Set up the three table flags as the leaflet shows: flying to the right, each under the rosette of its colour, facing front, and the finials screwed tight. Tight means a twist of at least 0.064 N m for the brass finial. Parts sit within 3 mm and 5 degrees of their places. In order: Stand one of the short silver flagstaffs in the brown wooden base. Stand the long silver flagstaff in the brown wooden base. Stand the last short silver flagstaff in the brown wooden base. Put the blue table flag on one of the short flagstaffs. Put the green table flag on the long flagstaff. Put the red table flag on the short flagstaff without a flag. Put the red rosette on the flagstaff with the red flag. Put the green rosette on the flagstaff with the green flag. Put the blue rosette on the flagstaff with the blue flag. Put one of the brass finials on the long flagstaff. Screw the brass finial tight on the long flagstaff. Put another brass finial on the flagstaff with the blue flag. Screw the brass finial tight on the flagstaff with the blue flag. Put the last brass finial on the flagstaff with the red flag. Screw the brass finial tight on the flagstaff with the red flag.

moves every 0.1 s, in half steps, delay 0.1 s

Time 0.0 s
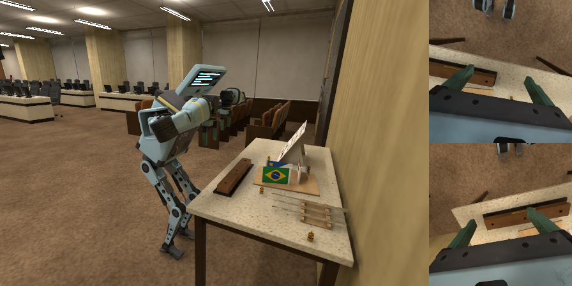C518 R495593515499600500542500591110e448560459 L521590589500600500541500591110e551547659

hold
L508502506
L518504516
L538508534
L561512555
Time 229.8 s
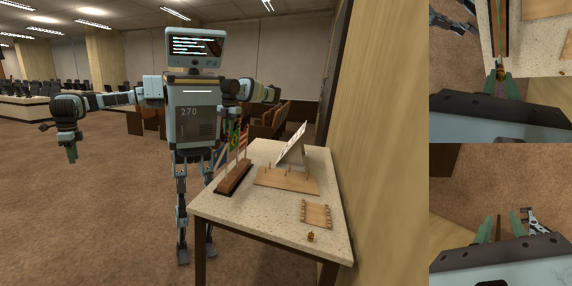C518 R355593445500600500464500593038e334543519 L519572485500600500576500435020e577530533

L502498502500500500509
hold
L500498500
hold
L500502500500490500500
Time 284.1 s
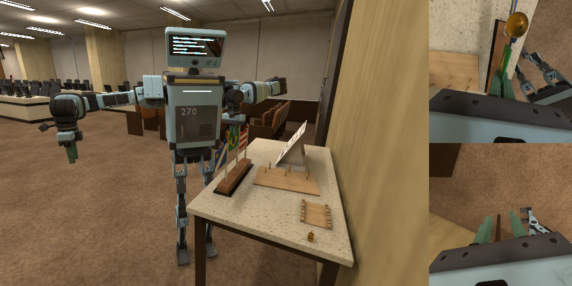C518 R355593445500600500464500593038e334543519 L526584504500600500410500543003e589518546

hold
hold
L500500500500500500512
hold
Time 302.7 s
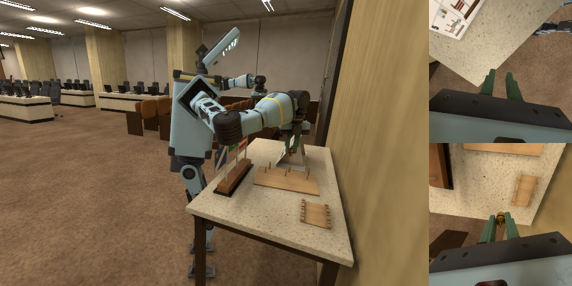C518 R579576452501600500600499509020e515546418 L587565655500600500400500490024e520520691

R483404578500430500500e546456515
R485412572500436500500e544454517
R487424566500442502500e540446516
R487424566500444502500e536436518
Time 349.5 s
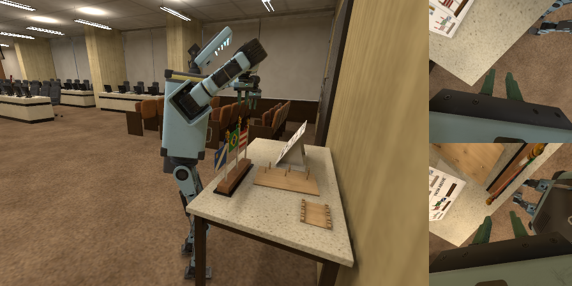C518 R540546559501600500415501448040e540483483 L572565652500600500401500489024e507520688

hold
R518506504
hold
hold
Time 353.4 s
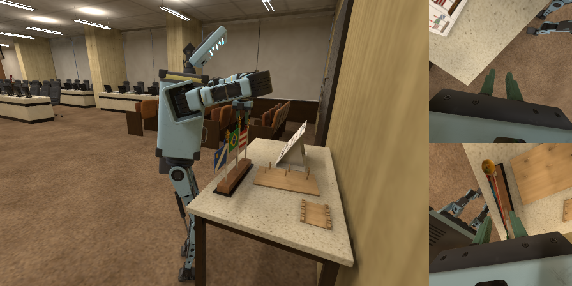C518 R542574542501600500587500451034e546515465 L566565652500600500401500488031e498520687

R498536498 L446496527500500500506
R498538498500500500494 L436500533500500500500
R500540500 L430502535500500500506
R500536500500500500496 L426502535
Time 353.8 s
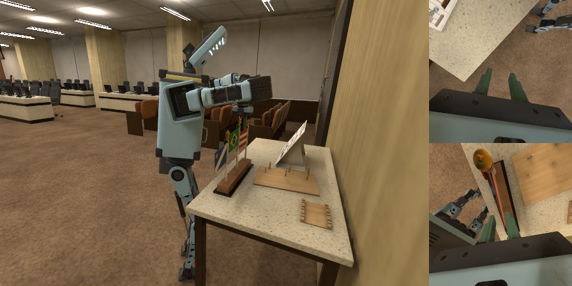C518 R541582541500600500587500451022e547519465 L554564658501600500401501488043e485523693

R500528500e504508504 L430500535500500500506
R500516500500500500493 L434500533
L438502529
R500498500500500500497 L456500521
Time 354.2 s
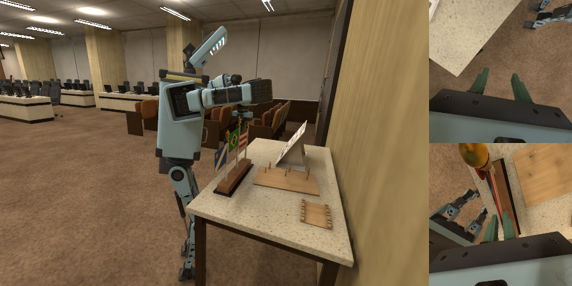C518 R541587542500600500587500451011e548521466 L541564664502600500401502488049e473527697

L474500514
L488500506
L496500502500500502504
hold
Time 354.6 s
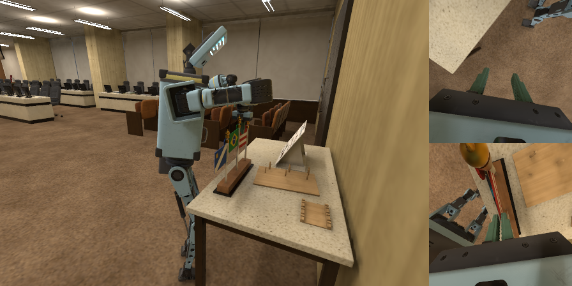C518 R541587542500600500587500451006e548521466 L534564667502600500401502488049e466529698

hold
R500500500500500500504 L500500500500500500497
R500500500500500500504
hold
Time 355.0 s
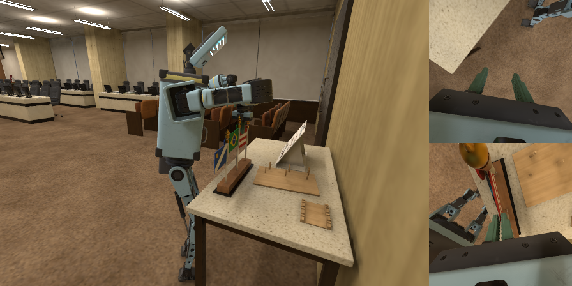C518 R541587542500600500587500451010e548521466 L533564667501600500401501488050e466529698

R500500500500500500497
R502500500500498500500
R504500498500494500500
R506500496500492500500
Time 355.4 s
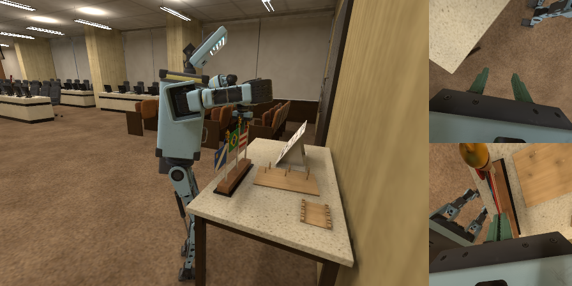C518 R541587542500600500587500451004e548521466 L533564667501600500401501488050e466529698

R506500496500492500500
R506500498500494500500
R504500500500496500500
hold
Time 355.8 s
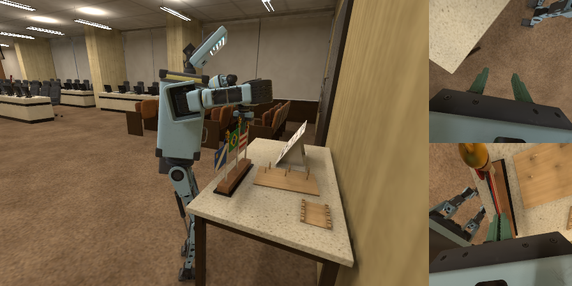C518 R543587541500600500590500456004e548521465 L534564667501600500401501488050e466529698

R500500500500498500511
hold
hold
hold
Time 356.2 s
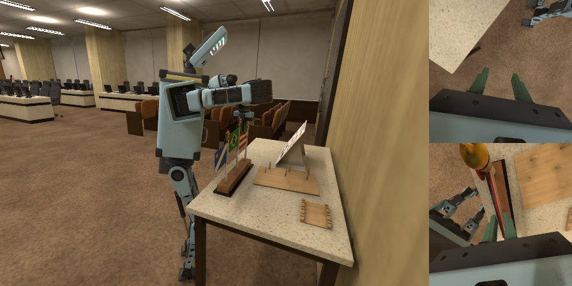C518 R543587541500600500590500457015e548521465 L533564667501600500401501488050e466529698

R500500500500500500509
hold
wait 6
R498500500 L502504500
hold
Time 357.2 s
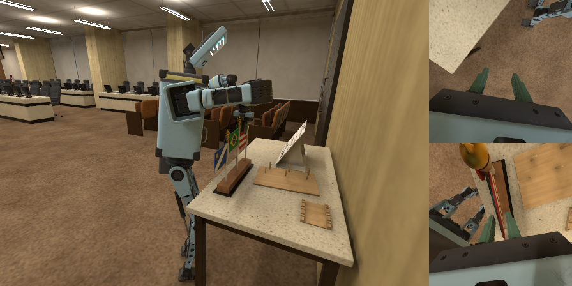C518 R543587541500600500590500457024e548521465 L534564667501600500401501488050e466529698

hold
hold
R500490500
R500476500
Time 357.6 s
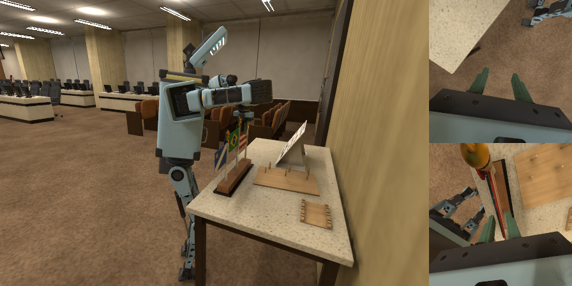C518 R543587541500600500590500457024e548521465 L534565667501600500401501488050e466529698

R500452500
R500434500500500500504
R504428510
R512432522498500500521
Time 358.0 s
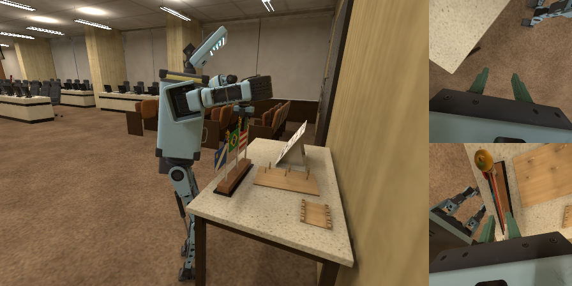C518 R543577541500600500591500458028e547516464 L534565667501600500401501488050e466529698

R523446548
R535462572500500500508
R541476580e511484580
R537484572
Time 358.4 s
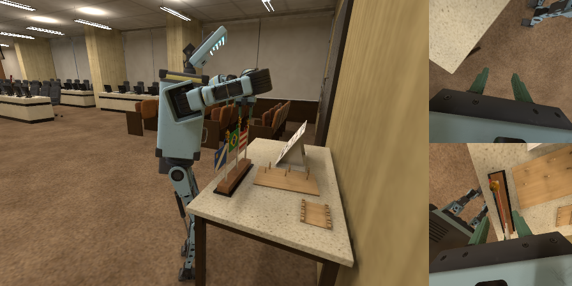C518 R548565551500600500591500458050e548511474 L534565667501600500401501488050e466529698

R523490546
R510496520
hold
hold
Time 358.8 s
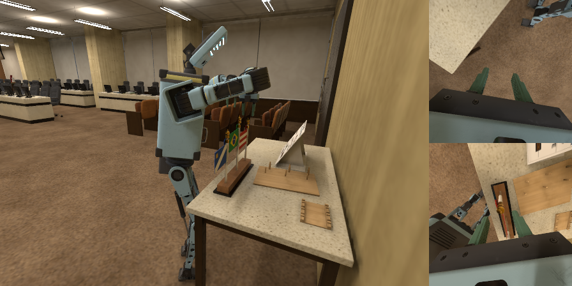C518 R553563562500600500591500458050e548509485 L534565667501600500401501488050e466529698

hold
hold
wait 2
R502500500
hold
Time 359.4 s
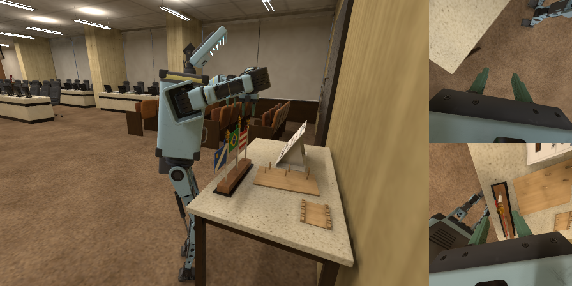C518 R553563561500600500591500458050e548509485 L534565667501600500401501488050e466529698

hold
hold
R506518500500496500500
R510536500500490500500
R508548500500490502500
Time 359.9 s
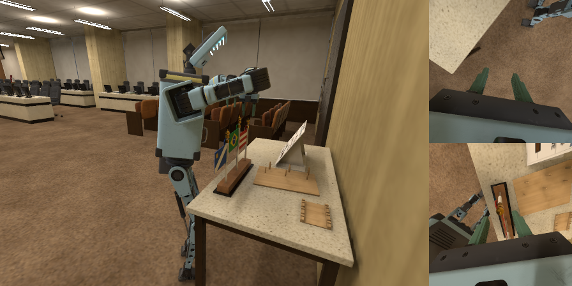C518 R554565562500600500591500460050e549511485 L534565667501600500401501488050e466529698

R506552500500494500500
R502556500500496500500
R500554500
R502550498
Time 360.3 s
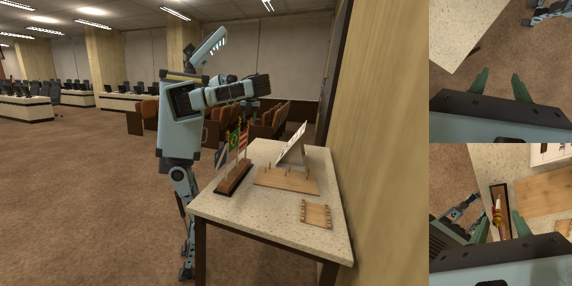C518 R555577562500600500593500464050e551518485 L534565667501600500401501488050e466529698

R504540498
R508524496
R510506496
R508500496
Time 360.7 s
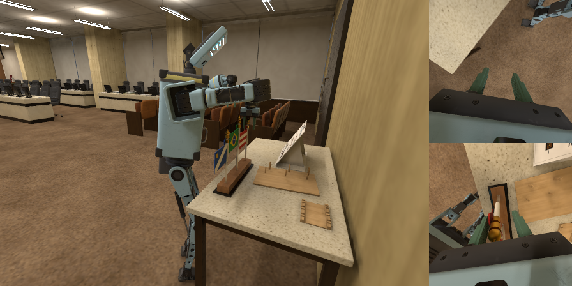C518 R556584561500600500593500464050e551521485 L534565667501600500401501488050e466529698

R506500498
hold
R502500500500502500500
R502500498500508500500
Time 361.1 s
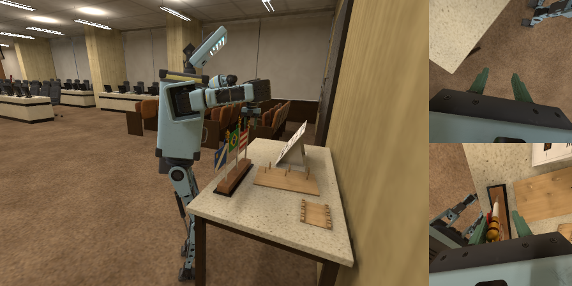C518 R557584561500600500593500464050e551521485 L534565667501600500401501488050e466529698

R502500498500512500500
R500500498500510500500
R500500500500506498500
R500500500
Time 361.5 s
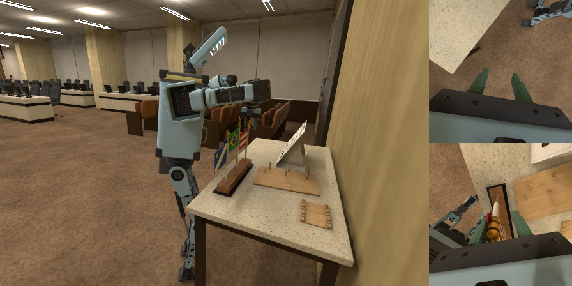C518 R557584560499600500591501458050e551521484 L534565667501600500401501488050e466529698

R496500502500500500500
R490500504
R486500506
R490500506
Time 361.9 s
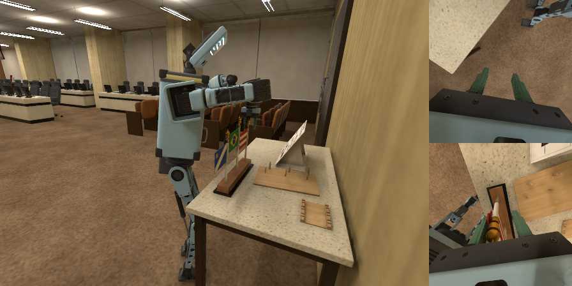C518 R556584561500600500590500457050e551521485 L534565667501600500401501488050e466529698

hold
hold
hold
R500488500
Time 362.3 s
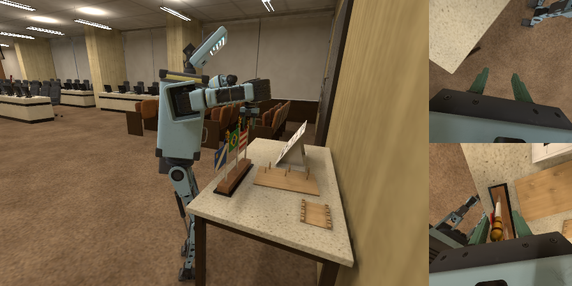C518 R555584561500600500590500457050e551521485 L534565667501600500401501488050e466529698

R500472500
R500446500
R500426500
R500410500
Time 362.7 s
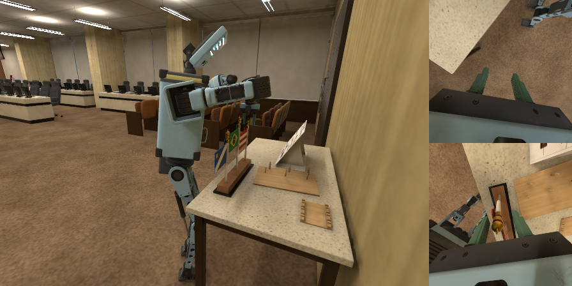C518 R555573562500600500590500457050e550515485 L534565667501600500401501488050e466529698

R500404498500498500500e484446502
R500394500500494500500
R500382500498492500500
R500382500498490500500
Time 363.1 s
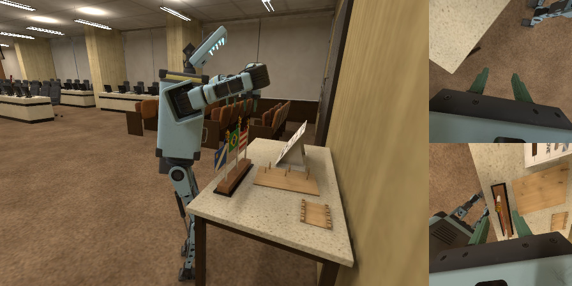C518 R555550561500600500592500460050e546504486 L534565667501600500401501488050e466529698

R500380500500490500500
R500378500500490500500e466430518
R500382496498490500500e452416517
R504392486500490500500e450424509
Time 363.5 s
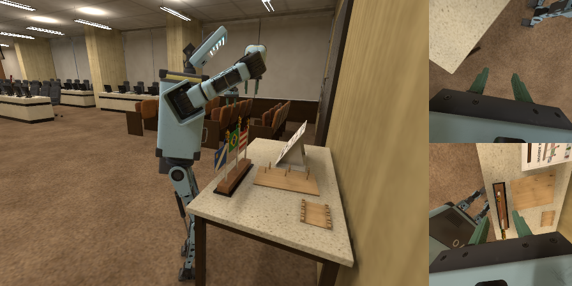C518 R555524561500600500595500468050e539489489 L534565667501600500401501488050e466529698

R508410470500492500500e454438495
R519436444500492500500e462454472
R527458422500490500500e473472450
R533478400500490500500e481488428
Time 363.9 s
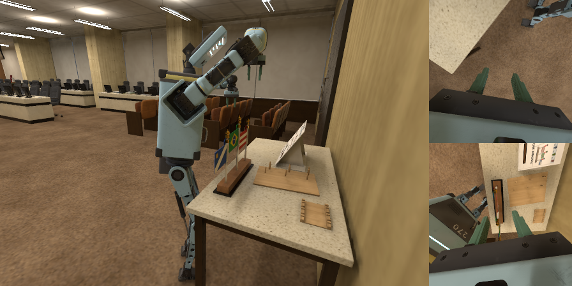C518 R559508551500600500597500474050e531479483 L534565667501600500401501488050e466529698

R535494386498490500500e481496420
R535500380498490500500e483506416
R533498384500490500500e475502424
R537502384500492500500e479510428
